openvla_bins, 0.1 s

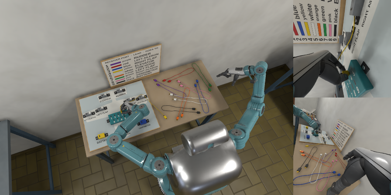R 542 -120 1271, -26 53 81, -85 -52 7, 72, tips 15 -12 123, 16 105 124, 6 44 74. L -183 104 1394, -64 55 54, 45 83 -31, 3, tips 14 -34 124, 16 -59 126, 7 -45 63. Base. Camera 1356, -2 -43 -90

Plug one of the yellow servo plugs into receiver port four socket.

128 128 128 128 128 128 191 128 128 128 128 128 128 128 128 128 128 128 127 125 131 132 0 128 128 128 128 128 128 128 128 128 128 128 128
